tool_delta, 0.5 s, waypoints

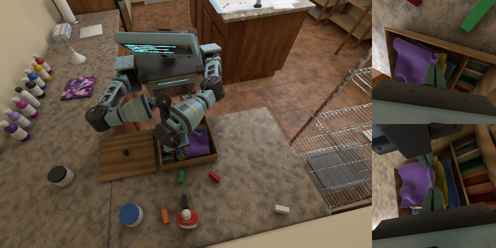R -63 781 472, 37 79 -49, -93 33 -17, 3. L -48 783 394, 32 94 13, -93 34 -18, 3. Base. Camera 1763, -4 82 57, 100 5 0

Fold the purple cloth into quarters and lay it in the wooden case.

R498506501499500500497 L501506503499500500499 B500500500
